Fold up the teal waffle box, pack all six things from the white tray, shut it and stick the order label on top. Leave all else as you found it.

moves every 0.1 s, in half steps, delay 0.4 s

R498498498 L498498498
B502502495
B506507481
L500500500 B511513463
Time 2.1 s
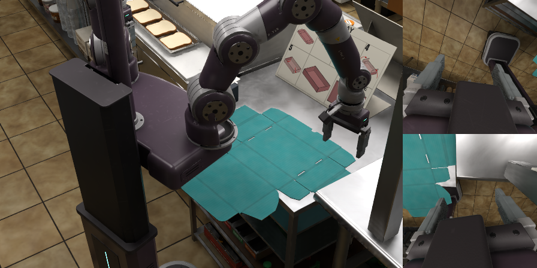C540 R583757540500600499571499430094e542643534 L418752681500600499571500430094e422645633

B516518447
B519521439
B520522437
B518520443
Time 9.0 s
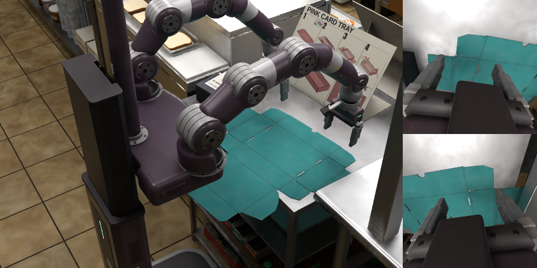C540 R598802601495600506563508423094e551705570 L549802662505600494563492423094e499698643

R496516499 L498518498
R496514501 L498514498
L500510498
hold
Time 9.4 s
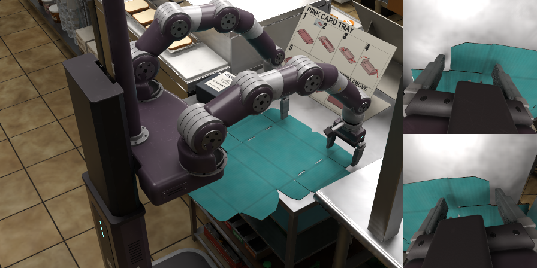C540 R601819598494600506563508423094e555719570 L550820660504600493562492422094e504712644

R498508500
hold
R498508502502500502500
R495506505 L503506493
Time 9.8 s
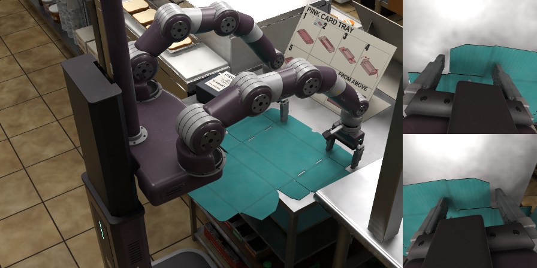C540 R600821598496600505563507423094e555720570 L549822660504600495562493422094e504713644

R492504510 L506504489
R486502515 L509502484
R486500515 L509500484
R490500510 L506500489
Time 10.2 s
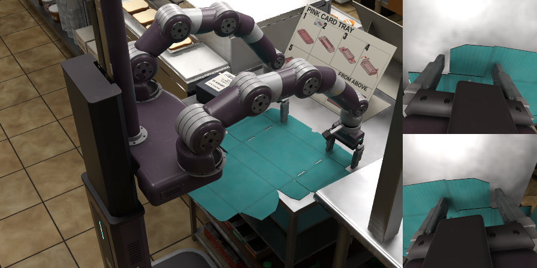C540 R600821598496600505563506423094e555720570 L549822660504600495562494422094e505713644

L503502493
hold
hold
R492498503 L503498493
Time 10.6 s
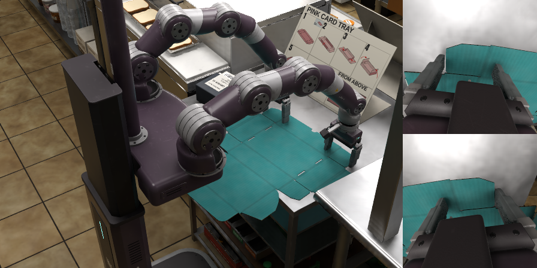C540 R599821600496600505563506423094e554719571 L551822658504600495562494422094e505713643

R493494505 L503494493
R491484506 L503484493
R489474508 L505474493
R488468510 L506466489
R488470510 L508466488
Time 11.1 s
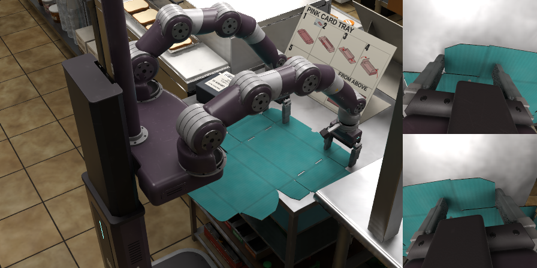C540 R599820600496600505563507423094e554719571 L551822658503600495562494422094e505713642

R496488501 L500486498
R504512489 L492512510
R506530491 L492530510
R502532498 L498532502
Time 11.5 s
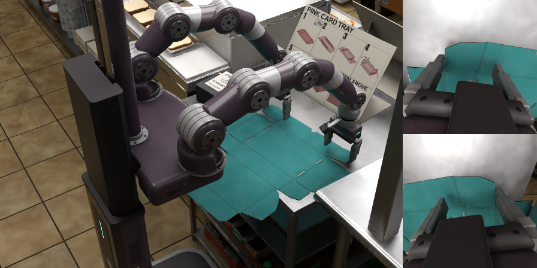C540 R598815601496600505563506423094e553714571 L551816657504600495562494422094e504708642

R493520505 L503522493
R489506508 L506506491
R493500505500504500500 L515500495500504498500
R499500504500508500500 L527498501500508498500
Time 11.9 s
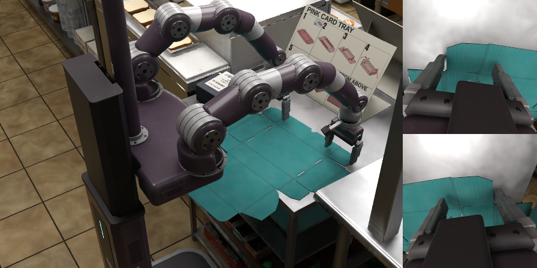C540 R599820600495600506563508423094e554718571 L551821659504600494562492422094e504712643

R503500504502514502500 L543498511498514498500
R505500503502516502500 L551498515497518496500
R503500504502514502500 L547498512497516496500
R499498506502512502500 L540496507499514494500
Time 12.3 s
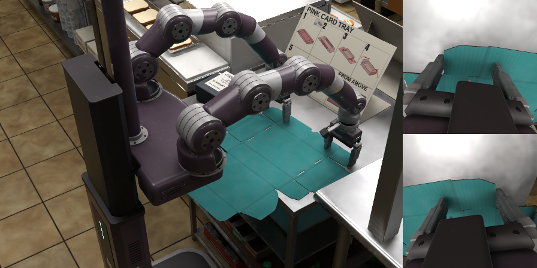C540 R599820600496600505561506421094e554719571 L553822659503600495561494421094e506714643

R496488509 L524490496
R490476514 L514476487
R485466519 L511466480
R480464526505500503494 L513464473495502497494
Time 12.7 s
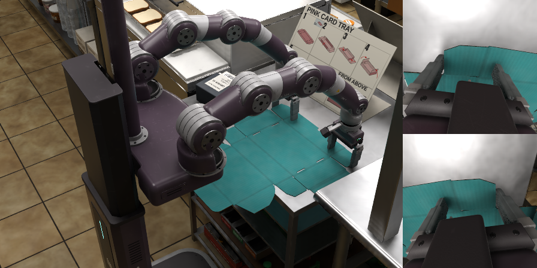C540 R601821600497600505552506415094e554720571 L561822663502600494552494415094e509722645

R475468533 L518466464
R472472538505500505484 L521470458493502497484
R478476534 L522474462
R480474534505500503483 L518474466495500497484
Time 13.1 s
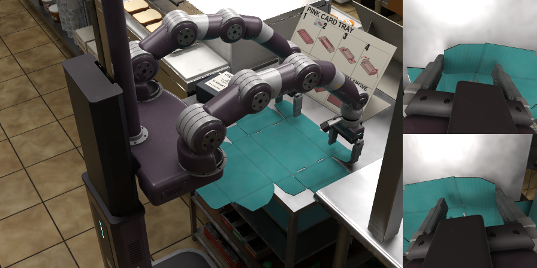C540 R601814601498600505551505414092e553715571 L563815662503600496551495414092e509717643

R477478533507500503500 L516478467493500495500
R477488531509500506484 L516488467491500494484
R479500532516500509500 L518500466486500492500
R479512532520500511490 L516512467482500489490
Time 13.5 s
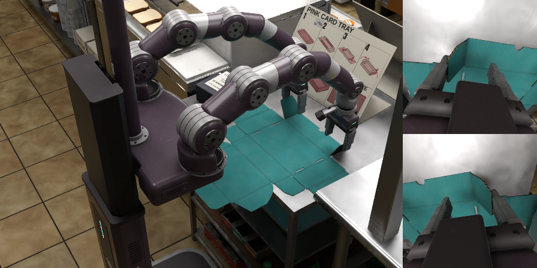C540 R596809608496600506551507414060e550711574 L567810654504600494551493414060e510714639

R483522528520500511500 L515522471477500488500
R484530523520500511496 L512530476479500487496
R489532516516500509500 L507530484484500491500
R492528510511500506500 L502528489488500492500
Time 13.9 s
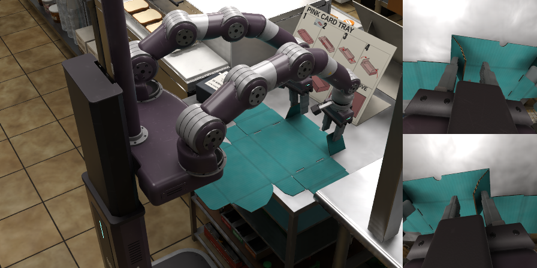C540 R592809615491598516550519416034e550711575 L571810647509598484550482415034e510715638

R495522505507500503500 L501524494493500495500
R496510501502500502504 L497510496498500498503
R502466489495500497500 L491466508507500503500
R508422476488500492505 L485422519514500508505
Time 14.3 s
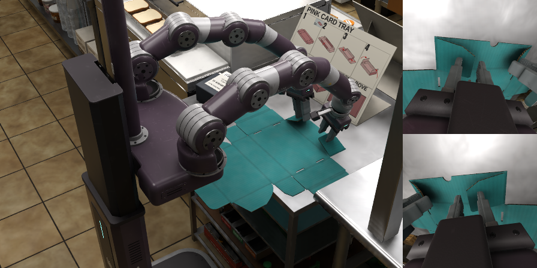C540 R590815619484595527549531419030e552718575 L574816644516595473548469418030e511721640

R502404467486500490500 L473404519516500509500
R490416457484500493511 L458416514514500508511
R469446443487500494500 L433446502511500506500
R448476428491500496511 L411476492509500506511
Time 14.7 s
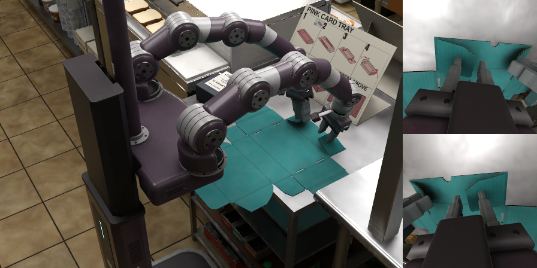C540 R591812618485596526549530418039e552717574 L573813645515596475549471418038e510720640

R435492418491500497500 L398492484507500507500
R430494415491500497511 L393496483505500507511
R430496415491500497500 L393496483505502505500
R430498417491500497511 L393498483505502505512
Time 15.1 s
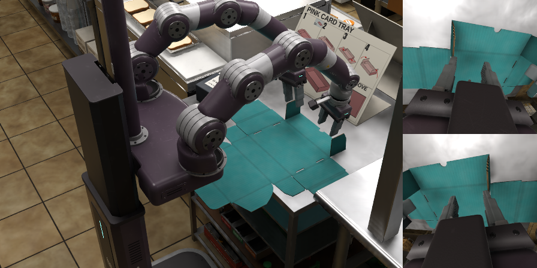C540 R586798606491598517550519416061e545696569 L560799646510598484550481416060e502699637

R430496417493498497500 L393498483507500505500
R432496417493500497511 L393498483507500507511
R432496417491500497500 L393496481507500507500
R435498422491500497500 L399496482505500505500
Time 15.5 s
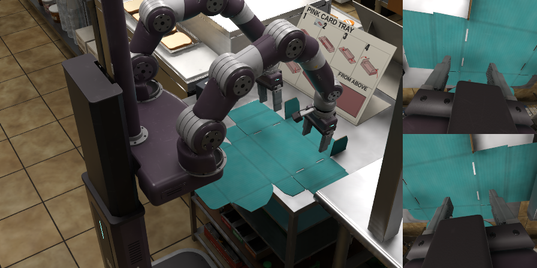C540 R573797591493599513551514415083e540687564 L541798643508599488550485415083e495690635

R457498451 L435498489
R482498481 L473500497
hold
L500500502500500502500
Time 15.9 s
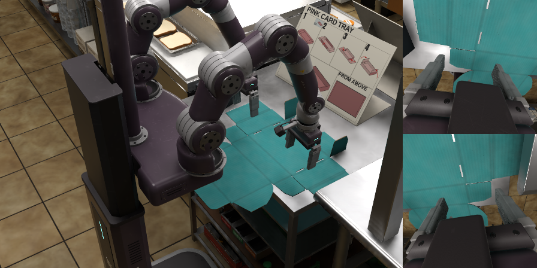C540 R560797574496600509551509415094e534679556 L520798639505600492551491414094e484682631

hold
hold
hold
L498498498
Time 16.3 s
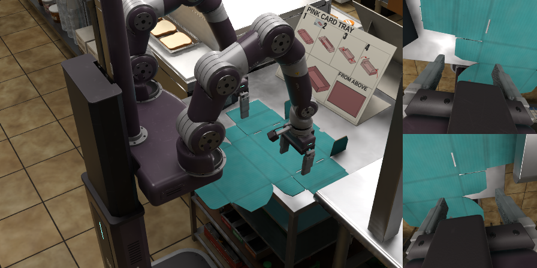C540 R556797570496600507551508414094e531677554 L514798638504600493551492414094e481679630

R498518498 L497518496
R495554495e533538516 L495554493
R493580493e548558520 L494580491
R493588493 L494590491
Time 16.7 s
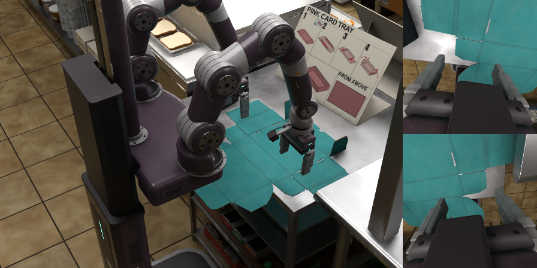C540 R556797570496600507551508414094e531676554 L514798638504600493551492414094e481679630

R493574495498500498500 L492576491
R493550497 L493552493
R494532499 L497532496
R494520503 L499520496
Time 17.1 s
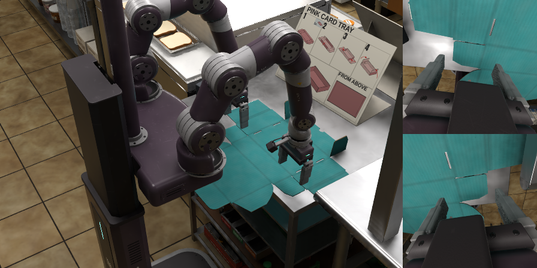C540 R555809569495600507551508415094e538684556 L514810636503600493551492414094e486686632

R495510505 L501510496
R495502507 L503504491
R494500509 L506502489
R494498509 L507502484
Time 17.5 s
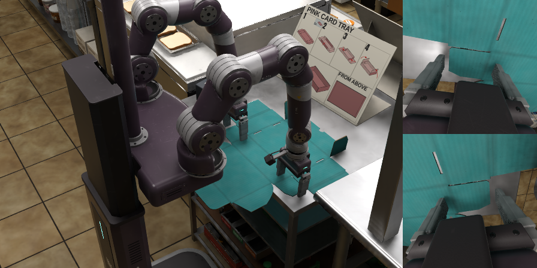C540 R554821569496600506551507414094e542695559 L513821635504600493551492414094e490698632

R495498507 L508502486
hold
hold
hold
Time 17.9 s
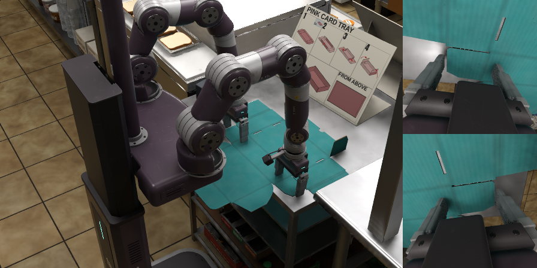C540 R553821571497600506551507414094e541696561 L514822634503600494551494414094e492697631

R494496503 L505498493
R495492505 L505494493
R495484507 L505484493
R494474509 L507474493
R490466512 L510466488
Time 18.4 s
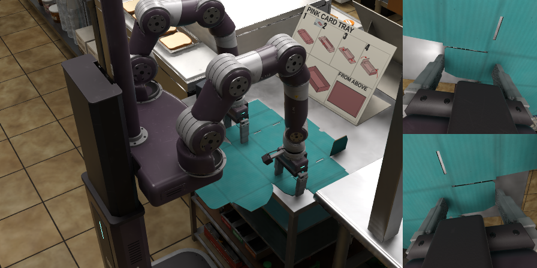C540 R553821571497600505551506414094e541696561 L514822634503600495551495414094e493697631

R490468512 L510466488
R498488502 L504484499
R506512491 L496510511
R508526490 L496526511
